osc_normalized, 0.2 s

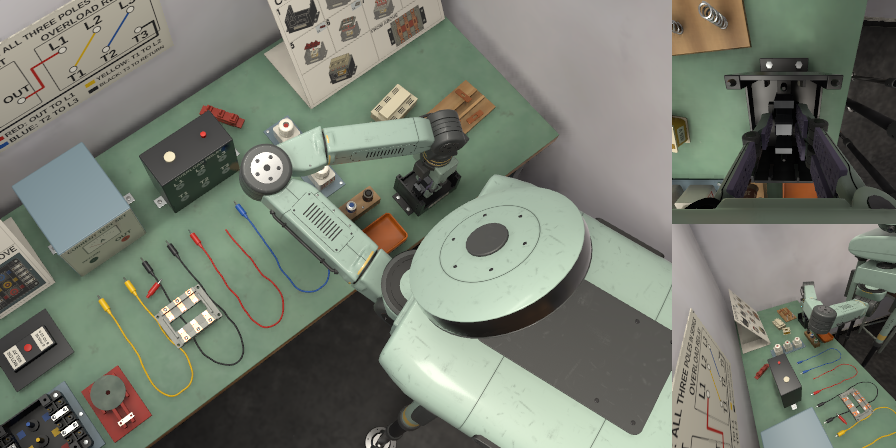R 344 -310 41, 1 0 -100, -94 34 -1, 30. Base. Camera 180 390 1623, 17 -30 -94, -84 -54 2

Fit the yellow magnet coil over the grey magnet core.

[0.000, 0.000, 0.043, 0.000, 0.000, 0.000, 0.51, 0.000, 0.000, 0.000]
